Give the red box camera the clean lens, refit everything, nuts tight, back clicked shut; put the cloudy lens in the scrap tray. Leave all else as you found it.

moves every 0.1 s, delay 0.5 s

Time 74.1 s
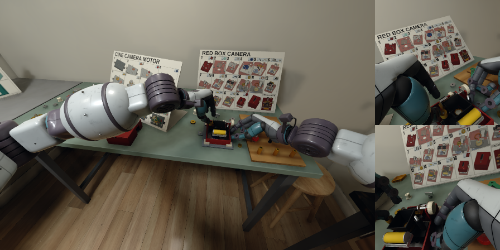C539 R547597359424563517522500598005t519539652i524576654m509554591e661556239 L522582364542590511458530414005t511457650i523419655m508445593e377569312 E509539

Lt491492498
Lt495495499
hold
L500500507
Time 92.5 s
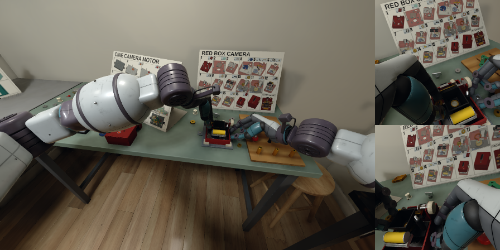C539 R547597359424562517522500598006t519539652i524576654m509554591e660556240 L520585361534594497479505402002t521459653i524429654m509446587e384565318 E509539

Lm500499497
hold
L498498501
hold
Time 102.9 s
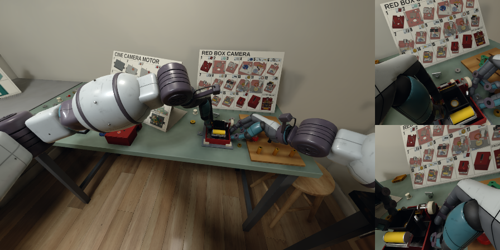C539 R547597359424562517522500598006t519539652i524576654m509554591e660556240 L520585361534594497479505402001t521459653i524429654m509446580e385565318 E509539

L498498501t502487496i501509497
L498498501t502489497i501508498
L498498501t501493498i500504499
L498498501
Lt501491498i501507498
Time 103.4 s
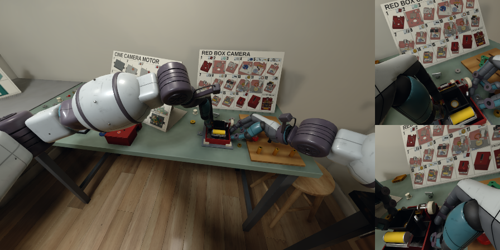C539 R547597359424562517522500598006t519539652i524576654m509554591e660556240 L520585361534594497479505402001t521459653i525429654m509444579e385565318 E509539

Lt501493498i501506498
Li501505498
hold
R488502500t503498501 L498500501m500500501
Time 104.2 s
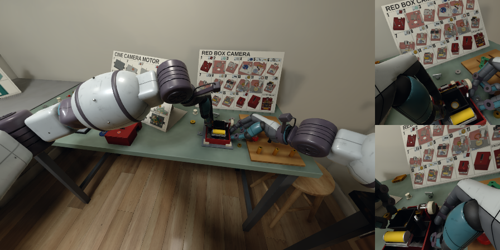C539 R547597359424562517522500598006t519539652i524576654m509554591e660556240 L520583361534594497479505402002t521459653i524428654m509444579e385564319 E509539

R514491497t503495501 L473494490
R521487496500500499500 L464504486e464497476
R520483495499499494500t500496500i500504500 L466518486t501493498e464502473
R514481495498499489500t499494500i499507500 L474529490e473509476
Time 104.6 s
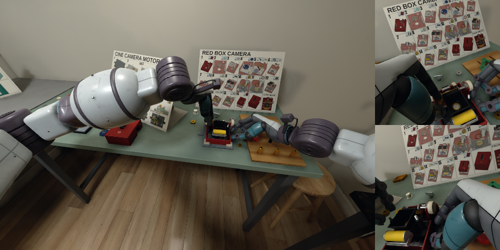C539 R547597358423562517521500598009t519537652i523579654m509554591e661556239 L520581361534594497479505402002t521458653i524428654m509444580e385564319 E509539

R508482496497499485500t500491500i499510500 L486538494t501494498e483515482
R504481496496498483500t500489500i499511500 L496537497e492515489
R502480496497498482500t500488500i499511500 L500528499
R503480496497499481500t500488500i500511500 L500518500
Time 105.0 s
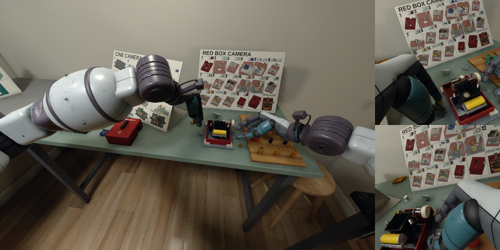C539 R554593357424563516521499598016t522532653i523583655m509554593e663553235 L508581357535594498480505402002t521458654i524428654m509444580e375562312 E509539

R503480495497499481500t500488500i500511500 L499512500
R501481495497498482500t500488500i500512500e494481519 L500509500t501496499i501504499
R501482496497499482500t500488500i500511500 Lt500499500i500501500
R502483497497499483500t500489500i500511500 L500503500t500501500i500499500
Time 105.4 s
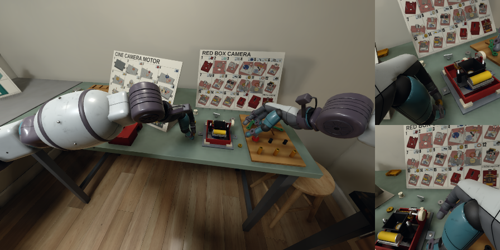C539 R558585354440579512518499598032t522522653i522595655m509554593e663546235 L503596354535594497479505402002t522458653i524427654m509444580e367567304 E509539

R502487498498499486500
R501491498498499490500 Lt500502500
R501495499499500494500 Li500500499
Lt499505500i499497499
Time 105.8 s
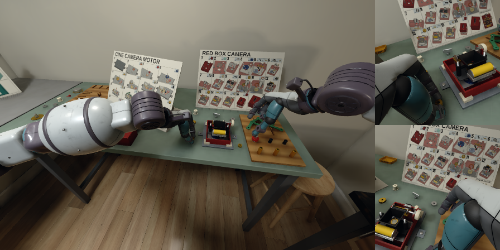C539 R560578352463592508517498599054t521507654i521609655m509554593e662539242 L503600354534594497479505402002t522458653i524427655m509444580e367570303 E509539

Lt499507501i499495500
Lt499508500
Lt499509501i500498500
hold
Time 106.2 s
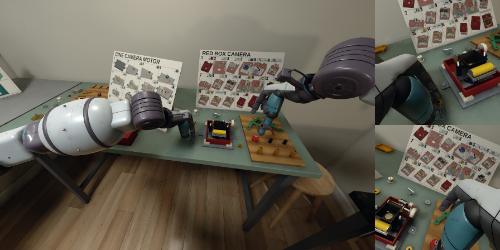C539 R562573351480598505515498599068t521498653i521618655m509554593e659534249 L502600354534594497479505402003t522459653i524425655m509444580e367570303 E509539

Lt498508502i500501500
R499500499 Lt498508502
Lt498508502
R500500500 Lt498508502
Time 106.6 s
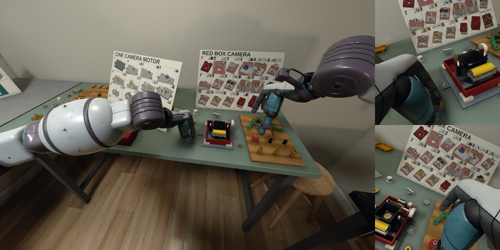C539 R562573351481598505515498599068t521498653i521618655m509554593e658533249 L502600354534594497479505402007t522461652i523421654m509444580e367570303 E509539

Lt498508501
hold
R494501502499500499500 L501498499t498509501
R484501504499500497500 L501489499
R472503508499500495500e483494534 L500478500t499502501m500501502
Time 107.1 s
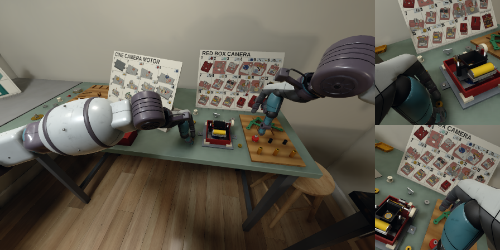C539 R562572351481598505515498599068t521498653i521618655m509554593e658533250 L502600354535594497480505402010t522463653i523422654m509444580e367570303 E509539

R461504511499500492500e474490547 L499469500t501495500i500499500m500502505e501484507
R454505512498500491500e466489555 L496463499500500501500t501493499m500501504e500479507
R453504512498500491500e461489554 L492458498501501502500i500498500m500500509e499476505
R460505510499500492500e464490545 L483464495501502506500
R471503508500500494500 L471475491502502510500t500499500
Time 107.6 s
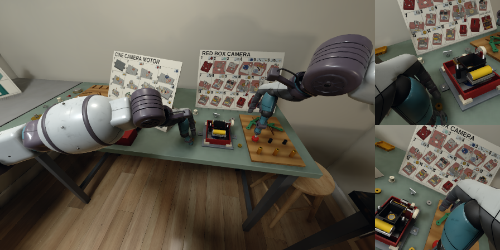C539 R557573352483599504515498599068t521498653i521618655m509554593e656533253 L503597354534594497479505402018t520471654i523422654m509444580e367570303 E509539

R483501504500500496500 L466485489502502512500m500500503
R493500501 L467490490502502512500m499500503
L474493492502502510500
L482495495501502507500
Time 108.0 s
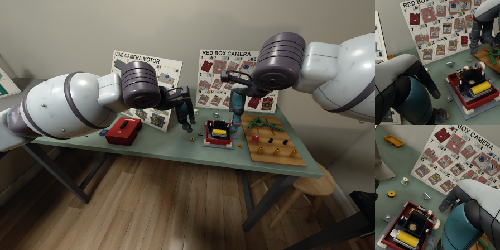C539 R539575357496600501515499599068t521498653i521618655m509554593e643528275 L500581353532595498479505402011t521465653i523420654m509446587e367561306 E509539

L489497497500501505500
hold
hold
hold
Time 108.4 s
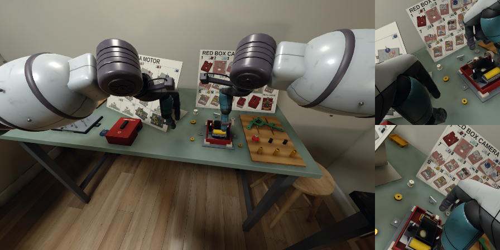C539 R533575358501600501515499599068t521498653i521618655m509554593e635526285 L485574349516599501475505403011t521464653i523419654m509446592e361553302 E509539

hold
hold
hold
L502500500
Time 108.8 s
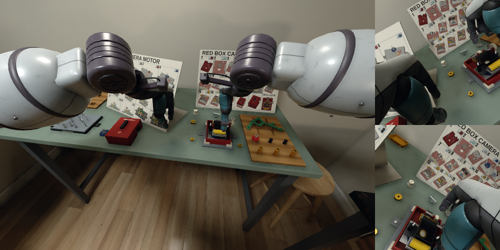C539 R533575358500600501515499599068t521498653i521618655m509554593e635526284 L481573348511599501474504404011t521464653i523419655m508446593e358551300 E509539

hold
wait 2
Lt500501500i500499501
Lt500509502i499489503
Lt500525503i498472503
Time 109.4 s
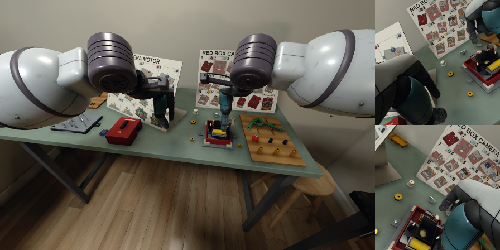C539 R533575358500600501515499599068t521498653i521618655m509554593e635526284 L482573348511599501474504404011t521464653i523419655m508446593e359551301 E509539

Lt500539501i498460499
Lt500539497i499463495
Lt500527495
hold
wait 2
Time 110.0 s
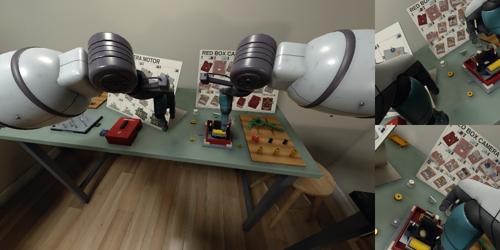C539 R533575358500600501515499599068t521498653i521618655m509554593e635526284 L482573348510599501474504404036t521480656i522400658m508446593e359551301 E509539

hold
hold
hold
hold
